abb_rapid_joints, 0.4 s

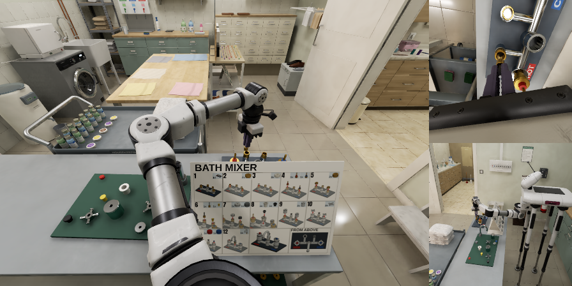R joints -30 100 90 88 80 90 11, 784 -140 990, 0 0 -100, -93 -36 0, 6. Torso joints 663. Base. Camera 254 -1 1462, 75 0 -66, 0 -100 0
MoveAbsJ [-30.2,100.1,90.0,88.2,79.9,90.3,10.9], vmax, fine, tool0;
g_MoveTo 5.6;
Set_torso [662.7];
Set_base [0.0,0.0,0.0];

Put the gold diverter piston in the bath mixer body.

MoveAbsJ [-29.4,99.4,90.6,88.0,80.5,89.4,10.2], vmax, fine, tool0;
g_MoveTo 0.3;
Set_base [0.0,0.1,0.0];
